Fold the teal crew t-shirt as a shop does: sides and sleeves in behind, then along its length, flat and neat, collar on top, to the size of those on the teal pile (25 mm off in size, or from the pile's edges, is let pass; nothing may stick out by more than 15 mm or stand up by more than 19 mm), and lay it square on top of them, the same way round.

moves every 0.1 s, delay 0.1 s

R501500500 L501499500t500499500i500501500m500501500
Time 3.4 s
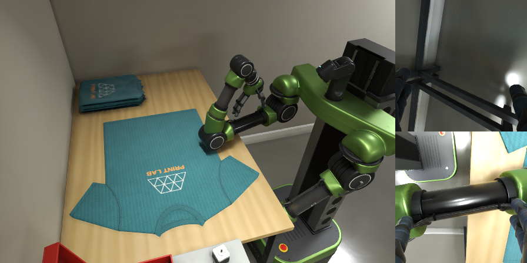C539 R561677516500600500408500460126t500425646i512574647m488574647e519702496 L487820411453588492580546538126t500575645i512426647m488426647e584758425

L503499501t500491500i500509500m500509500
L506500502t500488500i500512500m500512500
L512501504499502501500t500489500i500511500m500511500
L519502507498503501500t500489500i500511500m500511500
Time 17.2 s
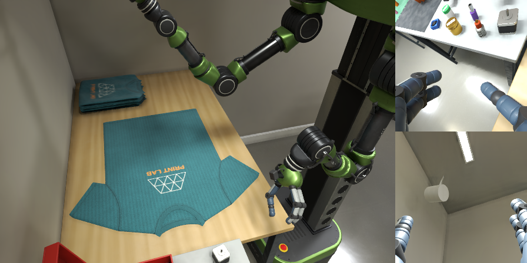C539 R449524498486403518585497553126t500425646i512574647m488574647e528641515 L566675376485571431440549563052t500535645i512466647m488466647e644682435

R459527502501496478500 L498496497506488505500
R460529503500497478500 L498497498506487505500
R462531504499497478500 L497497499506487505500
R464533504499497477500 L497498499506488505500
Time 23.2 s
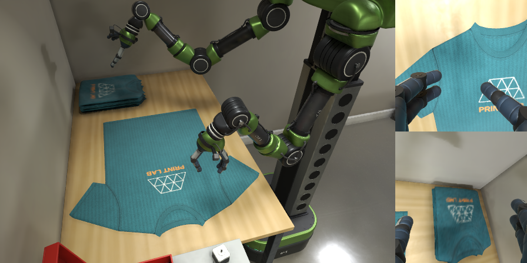C539 R401631561427564524483449584126t500425646i512574647m488574647e504643565 L513674422500600494401499490052t500535645i512466647m488466647e589678452

hold
hold
hold
hold
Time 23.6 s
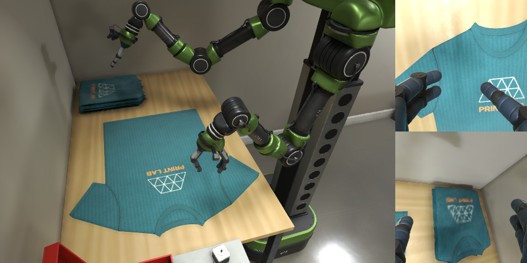C539 R402631561427564524483449584126t500425646i512574647m488574647e504643565 L514674422500600494401499490052t500535645i512466647m488466647e589678452

R503500500499501500500t500502500i500498500m500498500 Lt500503500i500498500m500498500
R506501500499502499500t500511500i500489500m500489500 L502499499t500505500i500495500m500495500
R512502499497504499500t500512500i500488500m500488500 L502499498
R517504498496506498500t500511499i500489499m500489499 L503500497
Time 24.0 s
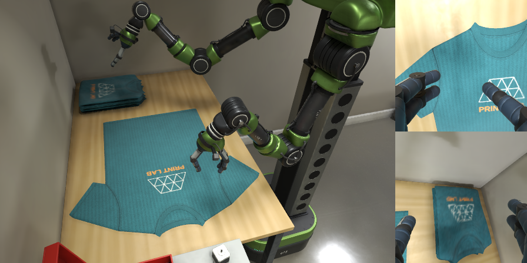C539 R403631561428565525484450585113t500434646i512564647m488564647e505644565 L514674422500600494401499490059t500539645i512462647m488462647e589678452

R523507498494509498500t500510499i500490499m500490499 L503500496500499500500
R527509498492511497500t500511500i500489500m500489500 L504501495501499500500
R532512498491513496500t500512500i500488500m500488500 L505501494
R534513497490515495500t500513500i500487500m500487500 L505502494501499500500
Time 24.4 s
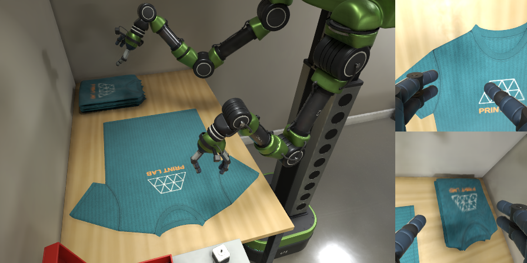C539 R412635560434570528494458591087t500447646i512551647m488551647e509649564 L515675420500600495401499489061t500540645i512461647m488461647e589678451

R535515497490515495500t500512500i500488500m500488500 L505502494
R534516498490516495500t500505500i500497500m500497500 L504503494500498500500
R533518498490516495500t500516498i500488499m500488499 L504504495
R532518498489516495500t500504500i500497500m500497500 L504504495501498500500
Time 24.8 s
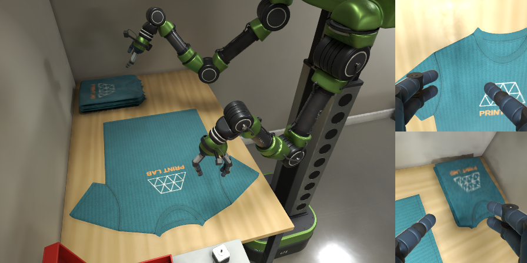C539 R424641559444577530510470595065t500459645i512541646m488541646e515656564 L516676418500600496401500487061t500540645i512461647m488461647e590679451

R531519498489515495500t500515498i500487499m500487499 L504505495
R531520499489515495500t500495501i500502501m500502501 L504505495
R530521499490515495500 L504506496
R529521499490516495500t500492501 L504506496501499501500
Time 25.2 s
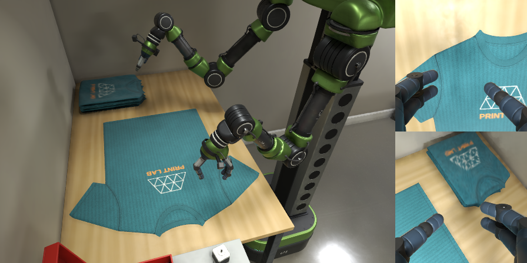C539 R434647559453583529524480595052t500465645i512535647m488535647e521661564 L517678417500600497401500486061t500540645i512461647m488461647e591679451

R527521499490516495500 L503507496
R527522499490515495500 L503507496501498500500
R526524499489515495500 L503508496
R525524500489515495500 L503508497
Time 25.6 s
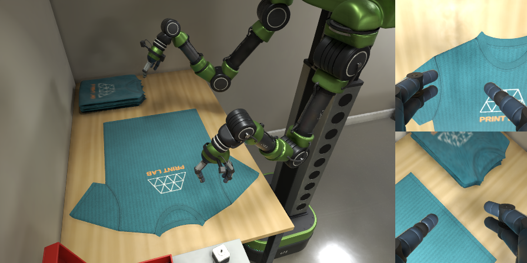C539 R444655558464589527541490591061t500460646i512539647m488539647e528666564 L518680415500600498401500485061t500540645i512461647m488461647e593680451

R525524500489516495500 L503508497500499500500
R524524500490516495500 L503508497
R523525500490515495500 L503509497501498500500
R522526501490515495500 L502510498
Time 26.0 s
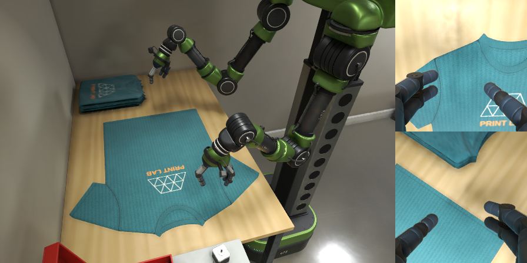C539 R453665558475595520559499580061t500460646i512539647m488539647e539673565 L518684414500600498401500483061t500540645i512461647m488461647e595680452

R521527501490515495500 L502510499
R521527501490516495500 L502511499500499501500
R520527501489515495500 L502511499500499501500
R519527502489515496500 L502511499501499500500
